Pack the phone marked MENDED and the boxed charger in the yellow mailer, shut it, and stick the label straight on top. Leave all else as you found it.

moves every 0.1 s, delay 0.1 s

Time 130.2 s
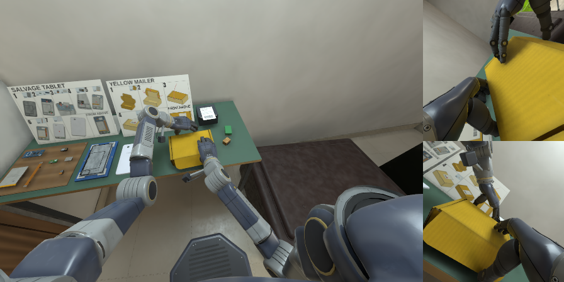C550 R490642350487585551479448583096t515490622i521606624m504606625r487607622l472603603e553637247 L467643382505595531403512479080t515501624i521405625m504406626r488405622l473405607e444610290

hold
hold
hold
hold
hold
hold
hold
hold
hold
Li500499500
hold
hold
Li501500500
hold
hold
hold
Li501500500
hold
Rt501503501
hold
hold
hold
hold
Li502500500
hold
hold
hold
hold
hold
hold
hold
hold
Li501500500
hold
hold
hold
hold
Li501499500
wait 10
Li500500499
hold
hold
Li501499500
Rt500503501
Li501499501
hold
hold
Li502501500
hold
Rt501503500
hold
hold
Rt501503501
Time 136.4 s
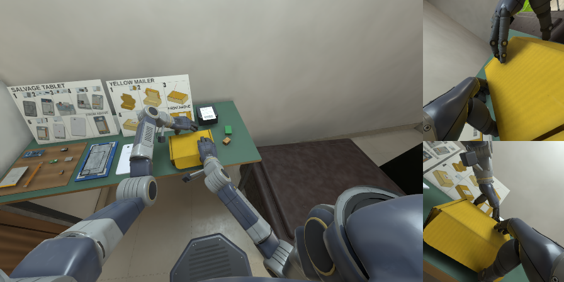C550 R490642350487585551479448583096t515490622i521606624m504606625r487607622l472603603e553637247 L467643382505595531403512479080t515501624i521406625m504406626r488405622l473405607e444610290

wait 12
Li501499501
hold
Li501500500
hold
hold
hold
hold
hold
hold
hold
hold
hold
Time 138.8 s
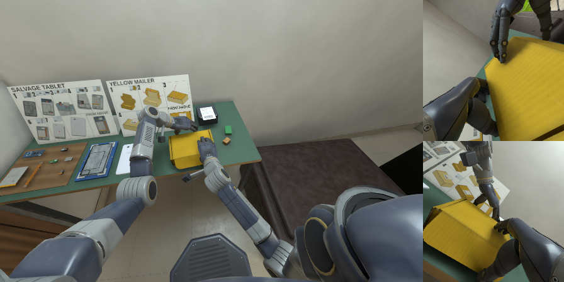C550 R490642350487585551479447583096t515490623i521606624m504606625r487607622l472603603e553637247 L467643382505595531403512479080t515501624i521406625m504406626r488405622l473405607e444610290

hold
R500503500 Li501501500
R501505500
R501506500
R501506500
R501505500m500498501
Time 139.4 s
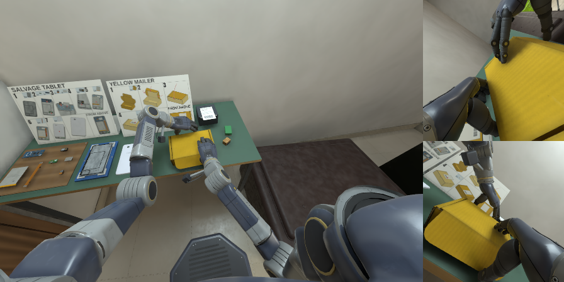C550 R490642349487585551479447582096t515490623i521606624m504607625r487607622l472603603e552637246 L467643382505595531403512479080t515501624i521406625m504406626r488405622l473405607e444610290

Li502499500
Ri500497501m500496501
Rm500495501
Ri500496501m500494501
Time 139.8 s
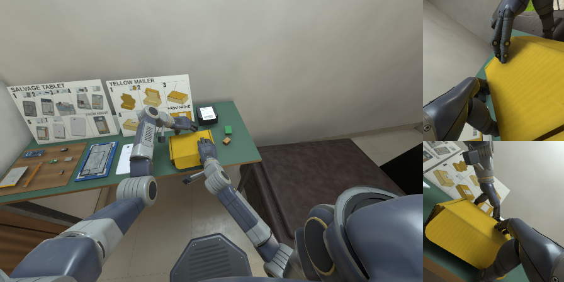C550 R490643349487584552479446582096t516489623i521608623m504610625r487607622l472603603e552636244 L467643382505595531403512479080t515501624i521406625m504406626r488405622l473405607e444610290

Rt499504501m500494502 Li502499500
Rm500493502
Ri501496502
Ri501495502m500492502 Li502499500
Rm500492501
Ri500495501
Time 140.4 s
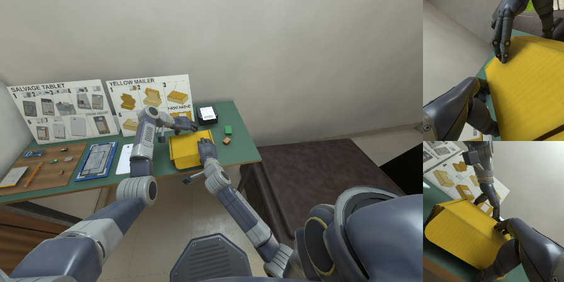C550 R490643349487584552480446582096t516489623i521606624m504608625r487607622l472603603e552636244 L467643382505595531403511479080t515501624i521406626m504406626r488405622l473405607e444610290

Rm500495500
Rt500503500i499500500
Rm500498500
hold
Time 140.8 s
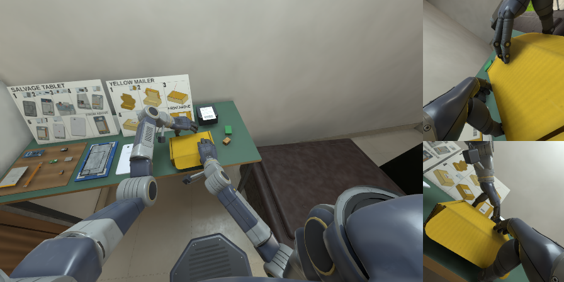C550 R490644349487585552480447582096t515490623i521603625m504603626r487607622l472603603e552636244 L467643382505595531403511479080t515501624i521406626m504406626r488405622l473405607e444610290

Rm500499500
Li501499499
Ri500499500m501500500
Rt499502501m500501500
Ri500498500 Li501498500
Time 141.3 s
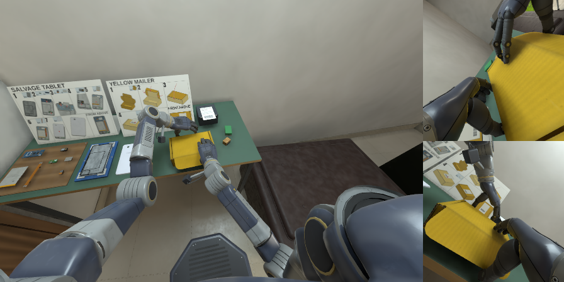C550 R490644349487585552480447582096t516491622i521603625m504604625r487607622l472603603e552636244 L467643382505595531403512479080t515501624i521406625m504406626r488405622l473405607e444610290

Ri500497501m500501500
Ri500495502m500501500
Ri500494502m500501500
Ri500495501m500501500
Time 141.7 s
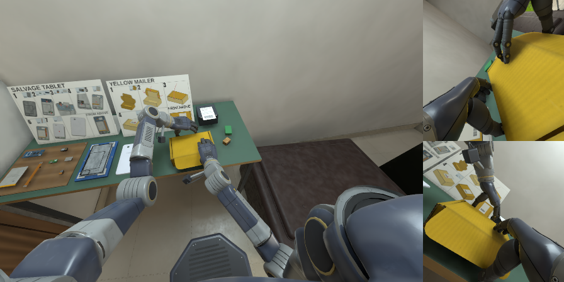C550 R490644349487585552480447582096t515490623i521602625m504605625r487607622l472603603e552636245 L467643382505595531403512479080t515501624i521405625m504406626r488405622l473405607e444610290

Rm500501500
Rt500504501 Li501500500
Ri500495501
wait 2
Ri499494502
Ri499493502
Ri499492502
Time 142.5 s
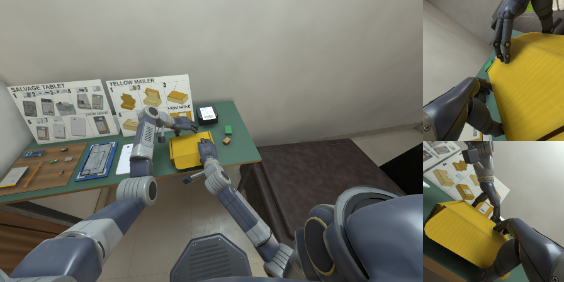C550 R490644349487585552480447582096t515490623i521601625m504606625r487607622l472603603e552636245 L467643382505595531403512479080t515501624i521406625m504406626r488405622l473405607e444610290

Li501500501
Ri500493501
hold
Ri500494501
Ri500492502
Ri500493502 Li500501500
Ri500492502
hold
Li501501499
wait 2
Ri500493501
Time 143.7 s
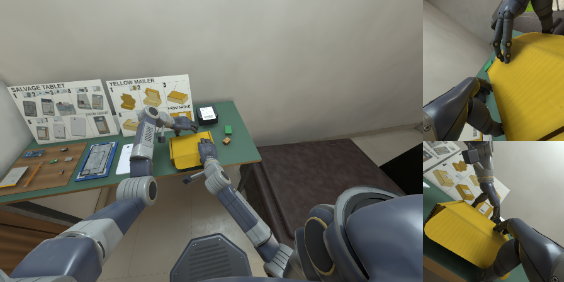C550 R490644349487584552480446582096t515489623i521600626m504606625r487607622l472603603e552636244 L467643382505595531403512480079t515501624i521407625m504406626r488405622l473405607e444610290

hold
Li501499500
Ri499492502
Ri499493502
Ri499492502
Li501499501
hold
Ri500493501
hold
Li502501500
hold
hold
hold
Ri500492502
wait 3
Rt500504501 Li500501500
Li500501499
hold
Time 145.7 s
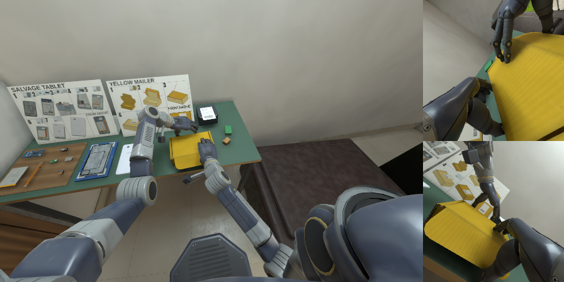C550 R490644349487584552480446582096t515489623i521600626m504606625r487607622l472603603e552636244 L467643382505595531403512479079t515501624i521407625m504406626r488405622l473405607e444610290

hold
Li501499500
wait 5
Ri500493502 Li501499501
hold
Ri500493501
Ri500494501 Li502500500
Ri500496501
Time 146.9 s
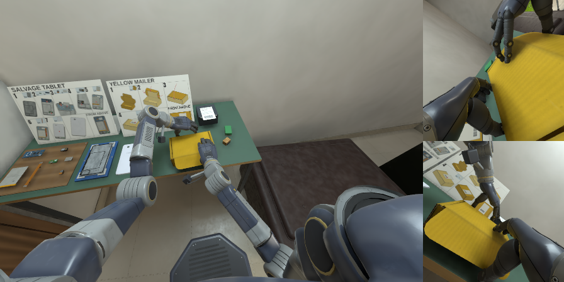C550 R490643349487584552480446582096t515489623i521599626m504606625r487607622l472603603e552636244 L467643382505595531403512480080t515501624i521405626m504406626r488405622l473405607e444610290

Ri500498500
Ri500500499 Li501500500
Ri500501500
Ri500502499
R500496502498500499500i500503499 Li501501500
R500490504496499499500i500503499
R500487506494499499500i500504499
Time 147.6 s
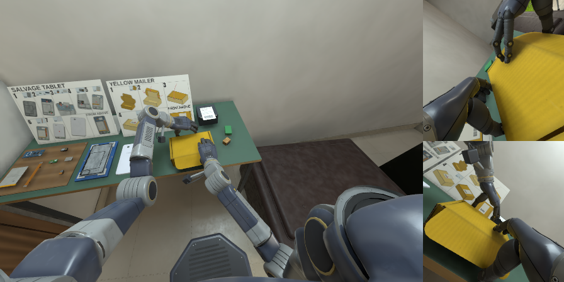C550 R490643349487585551480447582096t515490623i521600626m504606625r487607622l472603603e552637246 L467643382505595531403512479080t515501624i521405626m504406626r488405622l473405607e444610290

R499486506493500498500i500506498
R498486506493500498500
R498487506493500498500
R499488506493500498500e505493540
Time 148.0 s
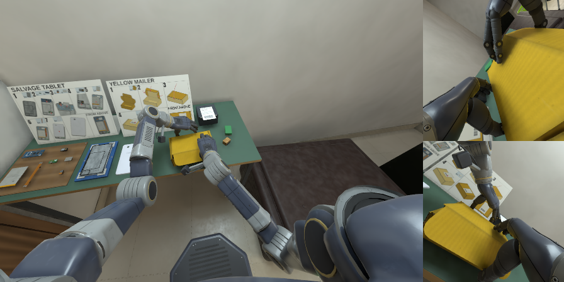C550 R489638351489590542478456587096t515490623i521604625m504606625r487607622l472603603e554636258 L467643382505595531403512479080t515501624i520406626m504406626r488405622l473405607e444610290

R498488507493500498500
R497489510492500498500 Li503499500
R496491513491500498500
R496494516491500497500
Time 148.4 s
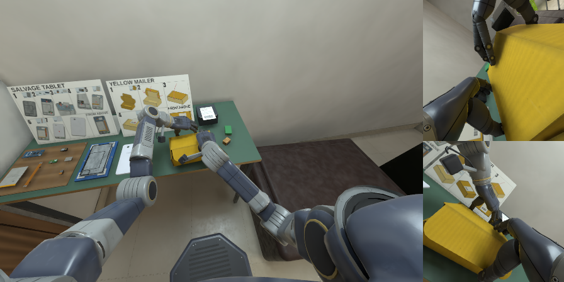C550 R489634354492594532477467592096t515489623i521604625m504606625r487607622l472603603e556633274 L467642382505595531403512479080t515501624i520406626m504406626r488405622l473405607e444610290

R495498518492500497500
R495500518493500498500
R496501515493500499500
R497500509 Li502499499
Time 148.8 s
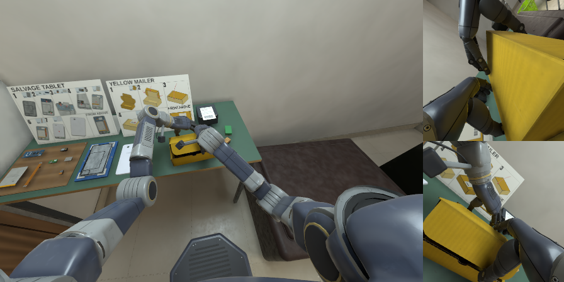C550 R487633360496598519476480595096t515490623i521604625m504606625r487607622l472603603e554627288 L467642382505595531403512479080t515501624i521406626m504406626r488405622l473405607e444610289

R499499504499500500500
hold
R500498500500500500500t501503501
hold
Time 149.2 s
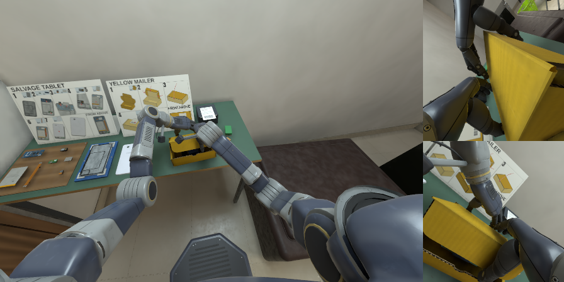C550 R487634363496599515475484596096t515490623i521604625m504606625r487607622l472603603e553625291 L467642382505595531403512479080t515501624i521406625m504406626r488405622l473405607e444610289

hold
Li503498501
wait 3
Rt500503500 Li502500500
hold
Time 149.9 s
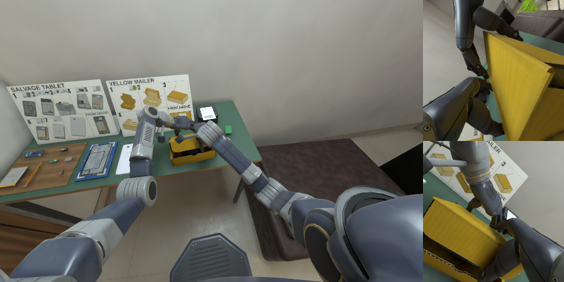C550 R487633363496599515475484596096t516489623i521604625m504606625r487607622l472603603e553625292 L467642382505595531403512479080t515501624i521405626m504406626r488405622l473405607e444610289

Li502501500
Rt500502501
hold
Rt500503501
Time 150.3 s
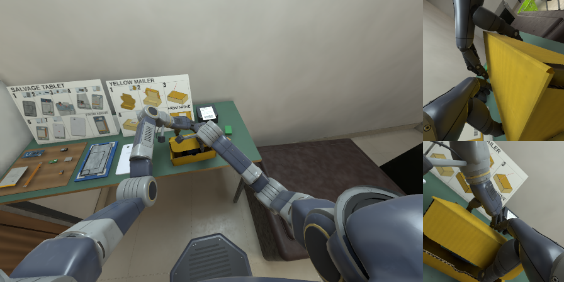C550 R487633363496599515475484596096t516489622i521604625m504606625r487607622l472603603e553625292 L467642382505595531403512479080t515501624i521406626m504406626r488405622l473405607e444610289

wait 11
Li502500499
hold
hold
hold
hold
Ri501503499
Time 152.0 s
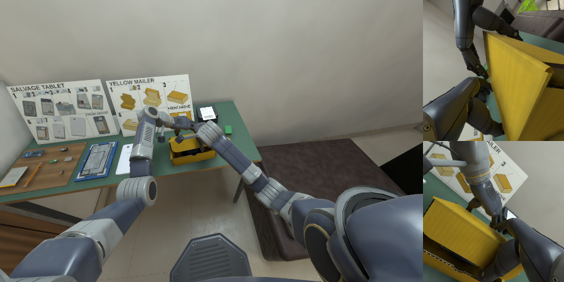C550 R487633363496599515476484596096t516490623i521605625m504606625r487607622l472603603e553625292 L467642382505595531403512479080t515501624i521406625m504406626r488405622l473405607e444610289

Li501499501
hold
Ri501503499
hold
Li502500500
Ri500503499
hold
hold
Li503500500
Ri500503499
hold
Ri500504499
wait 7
Ri501505498
hold
hold
Rt499503500
hold
hold
hold
hold
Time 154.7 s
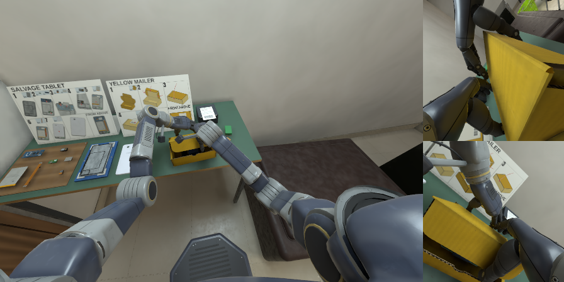C550 R487633363496599515476485596096t516492622i521605624m504606625r487607622l472603603e553625292 L467642382505595531403512479080t515501624i521406625m504406626r488405622l473405607e444610289

Ri500505498
hold
Rt500501501
Li502499500
hold
Ri501505498
hold
Li502500500
hold
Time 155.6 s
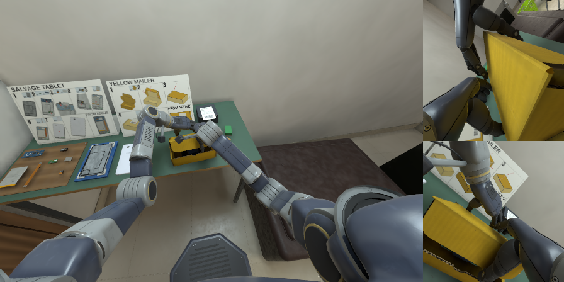C550 R487633363496599515476485596096t515490623i521606624m504606625r487607622l472603603e553625292 L467642382505595531403512479080t515501624i521406625m504406626r488405622l473405607e444610290

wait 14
Li502500500
hold
hold
hold
hold
hold
hold
hold
hold
hold
hold
hold
hold
hold
Ri501506498
hold
hold
Ri501505498
R500498498t500509503i500493501m500495500r500495500l500496502
R501495493503500501500t500507502i500484501m500488500r500488500l500490505
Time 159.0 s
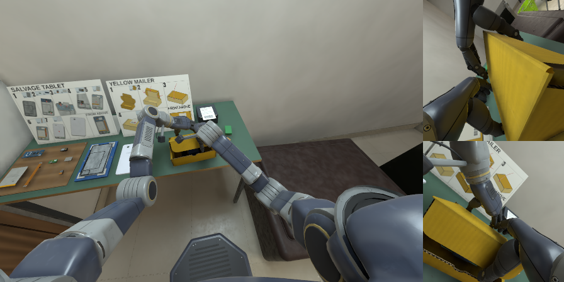C550 R487633363496599515476485596096t515490623i521606624m504606625r487607622l472603603e553625292 L467642382505595531403512479080t515501624i521406625m504406626r488405622l473405607e444610290

R503491487506500502500i500483502l500490505
R504489483507500502500t500502501i500494501m500488500r500489500l500489503
R505489482507500501500t500509501i500496501m500501500r500494500l500498501
R504489482506500501500t500521502i500491501m500499500
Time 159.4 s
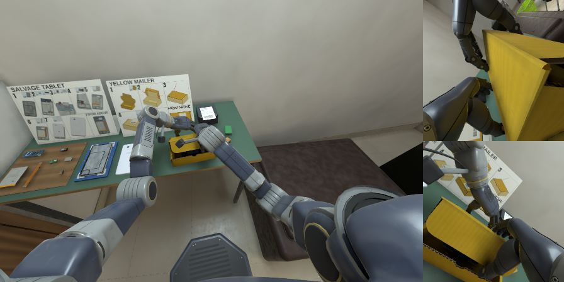C550 R488630358494597522476477594086t516494624i521595625m504595625r487595622l472591608e554628286 L468643382505595531403512479080t515501624i522405625m504406626r488405622l473405607e444610289

R504487482505500501500t499513502i500494501m500502500
R505482482t499506500i500492500m500499500r500498500
R504479484498500500500t499502500i499490501m500498500r500499500l500499500 Li500501500
R502477489495499499500t500503499r500499500
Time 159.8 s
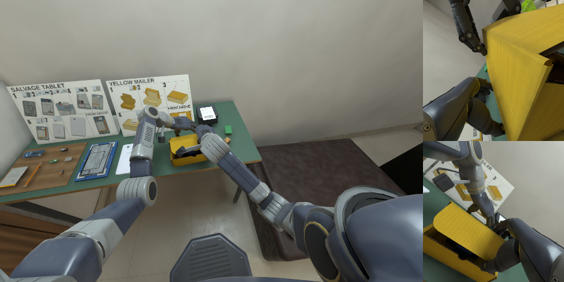C550 R490624351493595530477470592073t515506626i521592626m504596626r487591622l472592608e555630281 L468643382505595531403512480080t515501624i523405625m504406626r488405622l473405607e444610289

R502477494493500498500i500498500m500498500l500498501e495482533 Li499501500
R501477498491500497500t500501500m500498500l500498501 Li499500500
R499481502491500497500t500503500i500499499m500496500l500496501
R498489502t500500499i500499499m500495500r500496500
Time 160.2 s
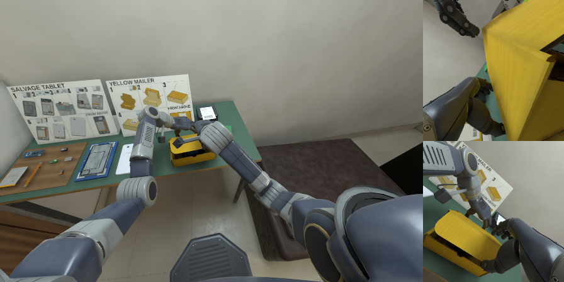C550 R490614348495598520476479595065t515509625i521585626m504593625r487590622l472590609e552624293 L468643382505595531403512480080t515501624i522406625m504406626r488405622l473405607e444610289

R500496500t500498499m500495500
Rt500499499m500495500r500496500
Rt500504500i500497500m500498500
R500500499t500501500i500500501m500498500
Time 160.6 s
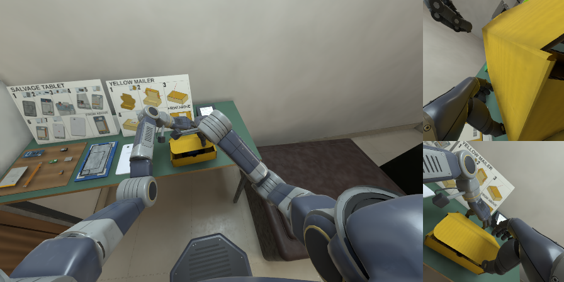C550 R490612349496599516475484596063t515508625i521584625m504587625r487586622l472587609e551621297 L468643382505595531403512480080t515501624i521406625m504406626r488405622l473405607e444610289

Ri500501500m500498500r500499500
R499497502497500499500
R498494506495500499500
R498494506496500499500
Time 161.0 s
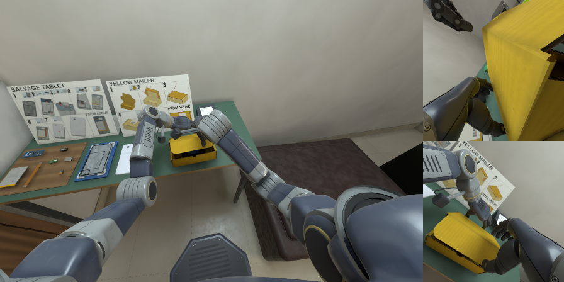C550 R490611349497599514475486596060t515510625i521584625m504585626r487585622l472587609e550620298 L468643382505595531403512480080t515501624i521406625m504406626r488405622l473405607e444610289

hold
hold
hold
R499508503498500500500
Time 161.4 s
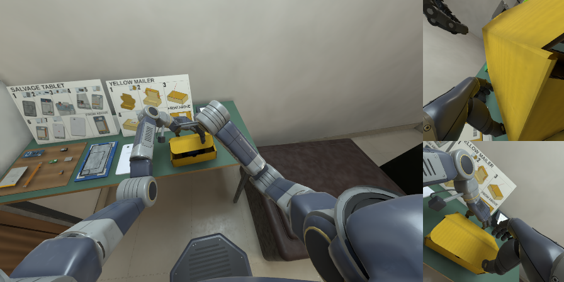C550 R490610351498599510475489596060t515510625i521585625m504584626r487585622l472587609e549617301 L468643382505595531403512480080t515501624i521406625m504406626r488405622l473405607e444610289

R498517507496500499500
R498521508495500499500
R498520507496500499500
R498517508
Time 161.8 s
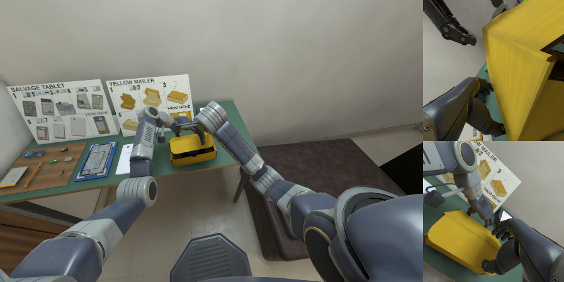C550 R489616353499600505475495597060t515510625i521585625m504584626r487585622l472587609e549618300 L468643382505595531403512480080t515501624i521406625m504406626r488405622l473405607e444610289

R497514509502500500500
R496513512
R496514514
R497514512502500501500t501504500
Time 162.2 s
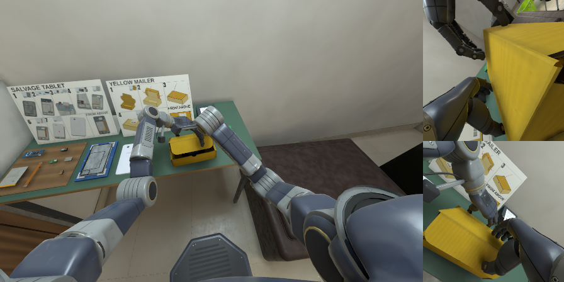C550 R488623358499600505475495597064t515506624i521585625m504584626r487585622l472587609e549620299 L467643382505595531403512480080t515501624i521406625m504406626r488405622l473405607e444611290

R498514507t501506500
R500511502504500501500t501508500
R501507499506500502500t501509500
R501505497507501502500t501510500 Li501499500
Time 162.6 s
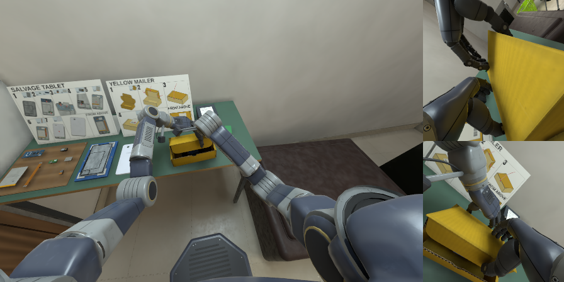C550 R487629361498600507475492597066t514504624i521585625m504584626r487585622l472587609e550622296 L467643382505595531403512479080t515501624i520406625m504406626r488405622l473405607e444610289

R501506496506501502500t501510500
R501508496506500502500t501510500
R501509495506500501500t501509500
R501509495505500501500
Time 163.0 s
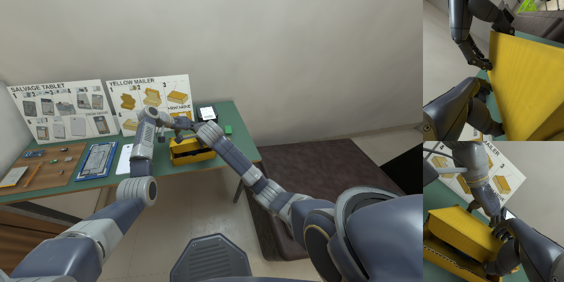C550 R487631360496599516476483596062t515508624i521585625m504585625r487585622l472587609e552626290 L467643382505595531403512479080t515501624i520406625m504406626r488405622l473405607e444610290

R501507496504500502500t501508500
R501505497502500501500 Li502499500
Ri500499500
Rm499497500
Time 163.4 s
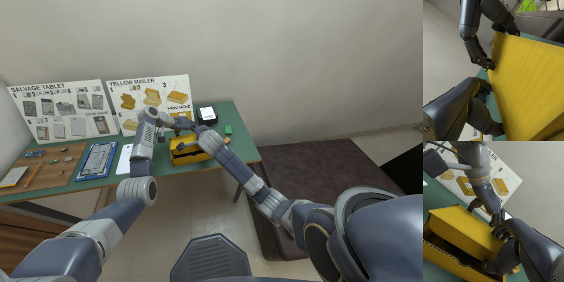C550 R487633359494597523476476594062t515510624i521585625m504587625r487585622l472587609e553629284 L467643382505595531403512479080t515501624i520406625m504406626r488405622l473405607e444610290

Ri500498500m499496500
Rt501502501i500502501m499501501r500504500l501501500 Li502500500
R501503500496500499500t501492501i500510500m499510500r500512500l500511496
R501503500493500498500t501490501i501513500m500512500
R501501499490500498500t501491500i501513499m500511499e499490518
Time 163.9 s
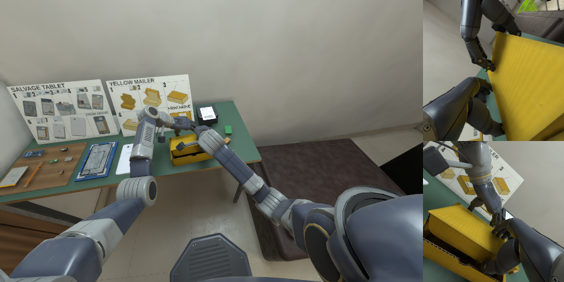C550 R487634359495598520475479595073t515504625i521592626m503592626r487593622l473593608e553629285 L467643382505595531403512479080t515501624i521406625m504406626r488405622l473405607e444610290

R501499499490500498500t500494500
R501500498491500498500
R501500496492500498500t499502501i499497501m501498501
R501502494493500498500t500510501i499492502m501494501
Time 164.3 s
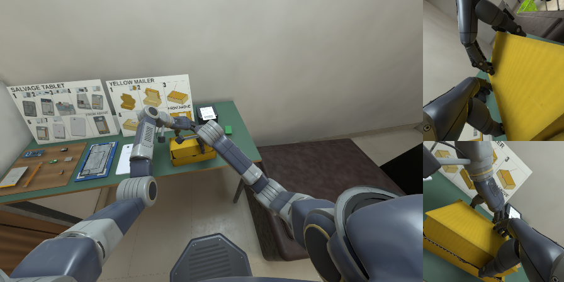C550 R488634358498600507475492597092t516495625i522602625m503602624r487597622l472598605e552625291 L468643382505595531403512479080t515501624i521406625m504406626r488405622l473405607e444610289

R501502493495500498500t500511501i499491502 L500498499
R502497490499500499500t500509500i500491501m500493501r500495500l500497502 L500492500
R504490485502500501500t500508500i500492501l500496502 L499484501i499500500
R506488477t500507500m500495500r500501500l500499501 L499479501
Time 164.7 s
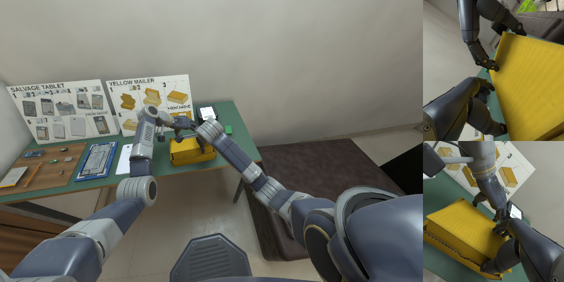C550 R489633355499600504475496597075t516506626i521595626m504597625r487595622l472597606e551624292 L468641382505595531403512480080t515501624i523405625m504406626r488405622l473405607e444610289

R508490472t499490499i500504499m500501500l500502499 L500478501
R507498474i500505499 L500479501
R505507479 L499482501
R503514487t500496499 L499490501
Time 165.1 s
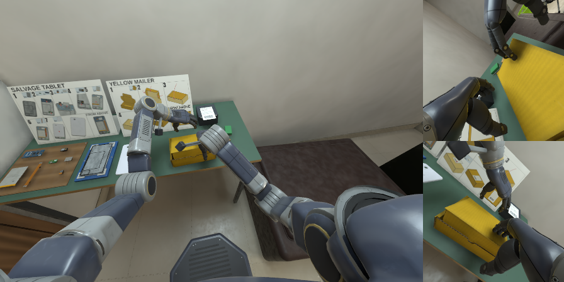C550 R491630345498600505475494597083t515499625i521596625m504598625r487597622l472595607e553628287 L467632383505595531403512480080t515501624i522405625m504406626r488405622l473405607e444607292

R501518493 L500496500
R501517497
R500513499m500497500
R500508499
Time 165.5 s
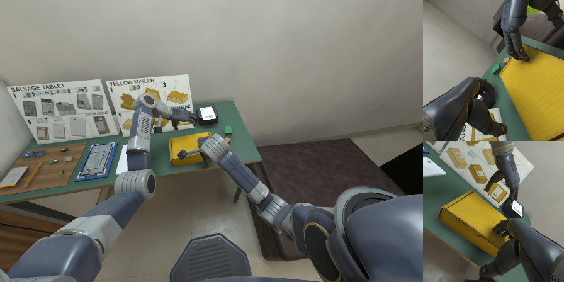C550 R492637343498600505475495597086t515497624i521597625m504599625r487597622l473595607e554631280 L467630383505595531403512480080t515501624i522405625m504406626r488405622l473405607e444606293

R500502499m500497500
R500493499
R500484499m500496501
R500479499m500499500e500492519
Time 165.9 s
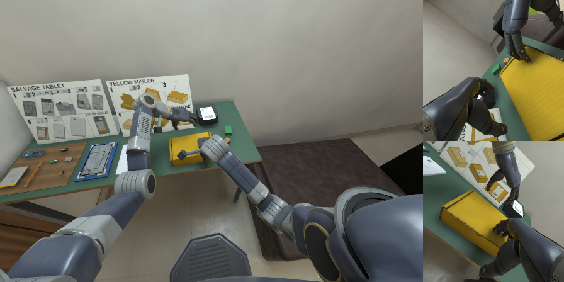C550 R492636343499600505475495597085t515497624i521597625m504596625r487597622l473595607e554631279 L467630383505595531403512480080t515501624i522405625m504406626r488405622l473405607e444606293

R500480499m500501500
R501487499
hold
hold
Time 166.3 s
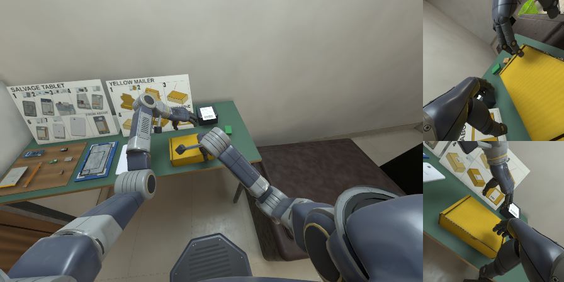C550 R492630343498600505475495597085t515497624i521597625m504596625r487597622l472596607e553628285 L467630383505595531403512480080t515501624i522405625m504406626r488405622l473405607e444606293

hold
R503498510505500501500t500508500i500492500m500491500r500492500l500492503 L497498494498497500500t500492500i499509500m500508500r500507500l500508502
R505496523510500502500t500512500i500488500m500488500r500489500l500488503 L493496489496493499500t500488500i499513500m500511500r500511500l500511502
R508495534513500503500t500511500i500488500m500488500r500489500l500488502 L490493484494489499500t500489500i500512500m500511500r500511500l499512501
R511493542517500505500t500510500i500489500m500488500r500489500l500491500 L487492480493487499500t500489500i500512500m500512500r500511500l499509500
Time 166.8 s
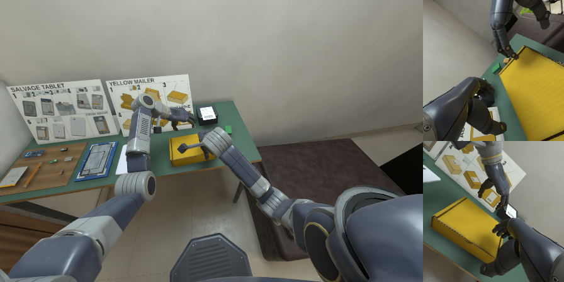C550 R493629348497599512475488596071t515503625i521590626m504589625r487590622l473588610e554629284 L466630381504596529404512475067t515494625i521413625m504412626r488411622l473412610e444608292

R512494546519500505500t500510500i500488500m500488500r500488500 L486491479492486499500t500490500i500512500m500513500r500512500l499510499
R511495546519500505500t500510500i500488500m500488500r500488500l500493499 L486491478491485499500t500490500i500511500m500512500r499512500l500505500
R510497544519500505500t500510500i500488500m500489500r500488500l500491499 L486492478491485499500t500491500i500505500m500506500r499506499l500505500
R509499543520500506500t500510500i500495500m500495500r500494500l500496500 L486492479491485499500t500499499i500502499m500502499r500504499l500503500
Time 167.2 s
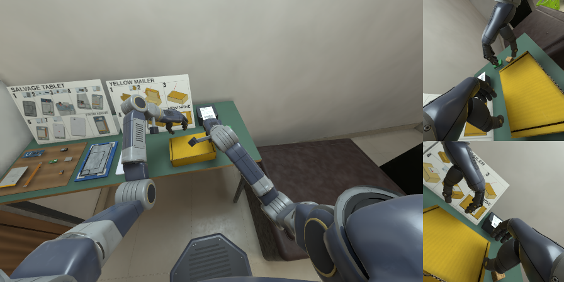C550 R497626369491593537477462590044t515516625i521575626m504574625r487576622l473578610e558630281 L460626372501598518412509454039t515482625i521428625m504427626r488426622l472425609e443613287

R508501541520500506500t500501500i500499500m500499500r500495500l500496500 L486491479491485499500t500489497i500508498m500505498r500502500
R508504538520500505500t501508498i500494499m500497499 L486492480491486499500t500499500i500501500m500501500l500502500
R506510533520500505500t500503500i500498500m500498500 L488494484493489499500t500490499i500504500m500503500
R503515527518500505500t501508498i500496499 L492495489496492500500t500502501i500497501m500498500
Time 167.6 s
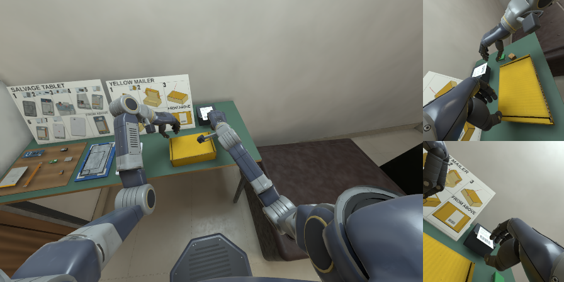C550 R501626388484578561480437575032t515523624i521569625m504569625r487569622l473571609e558631278 L453623363500600504425503434025t515473623i521434624m504432625r487430622l472428609e443616284

R499516515513500504500t501515496i500493498m500496499 L496497493498496500500m500499500
R497513504509500503500t500499500i500501500m500500501
R497512499507500502500m500501500
R497511497
